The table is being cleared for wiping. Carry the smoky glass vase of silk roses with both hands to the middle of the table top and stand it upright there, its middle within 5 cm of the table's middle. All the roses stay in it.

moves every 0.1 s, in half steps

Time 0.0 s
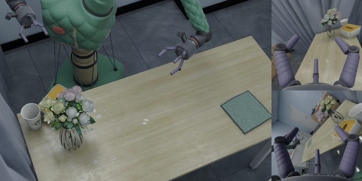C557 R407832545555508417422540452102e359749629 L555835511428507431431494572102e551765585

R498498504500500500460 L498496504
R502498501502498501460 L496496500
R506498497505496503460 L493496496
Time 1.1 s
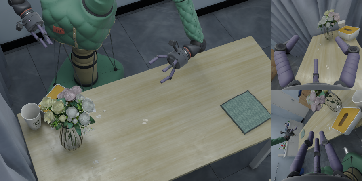C557 R421836534560542432420539453020e368741626 L543837499422508438438493578102e548766577

R560508455532508533500 L435502443503520499500
R561508453529512536500 L434502445503520499500
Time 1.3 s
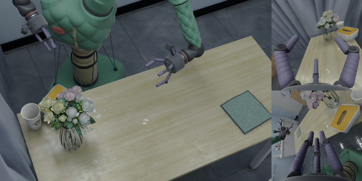C557 R425837531557550435418537457020e371739623 L539837496419509441441493580102e547768574

R559508452524518536500 L434504445503520499500
R559508452521522536500 L434504445503520499500
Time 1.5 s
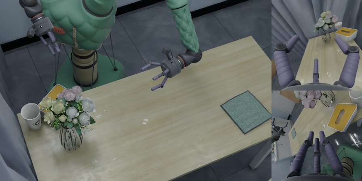C557 R431838526547563438412530464020e376738621 L533838490415510447447492584102e546769570

R559508457518526534500 L436504446503522499500
R558508459513528534500e582554491 L436502446504522497500
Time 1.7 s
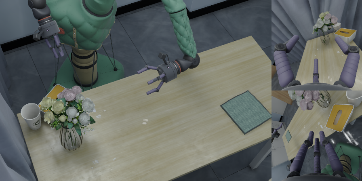C557 R434839522539569439408525470020e382741619 L529838486413510451450491586102e544772566

R555506461508530532500e582560487 L436502446505522498500
R551506459504534531500e585554473 L436502446505522498500
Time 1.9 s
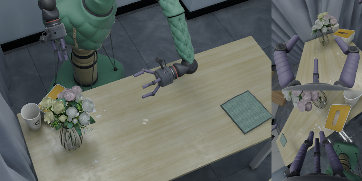C557 R440840518525575439403516479020e389745619 L523839481410511458457490590102e543774562

R549502456497536530500e588554467 L435504443504522500500
R548504457491538529500 L437502444503522499500
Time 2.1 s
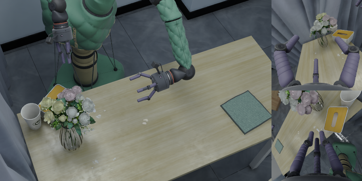C557 R444840515513577438401507489020e395749616 L518839476407512464463489592102e541777558

R548502457488540527500 L437504444503522499500
R546502461484540526500 L434502445503520499500
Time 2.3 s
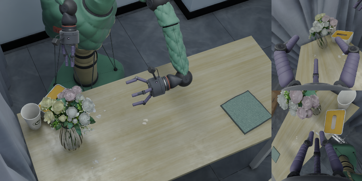C557 R448841511500576435400499499020e402753613 L513840471405513470469488594102e539780554

R545500463480540521500 L434502445503520499500
R542500463476538519500 L434504445503518499500
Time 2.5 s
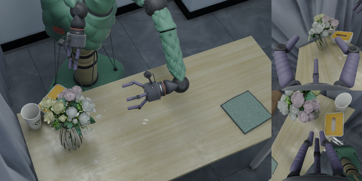C557 R451841507488573433401493510020e410757610 L508841467404513476474487596102e536784549

R541500465474538518500 L435502443503518499500
R540500467472538514500 L435504443503518499500
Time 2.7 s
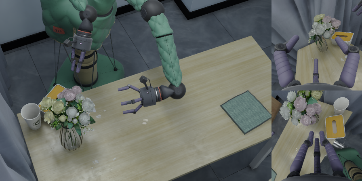C557 R455841504477568430403489521020e417762607 L503841462403513481479487597102e534789545

R539500469470538514500 L437502444503516499500
R537500470468536510500 L441502448502514501500
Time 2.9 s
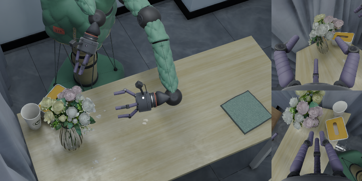C557 R458841501467561428406487532020e424766603 L498842457402514486484486598102e530795540

R533498472468534508500 L447502456502510501500
R528498477469528506500 L453500464502508501500
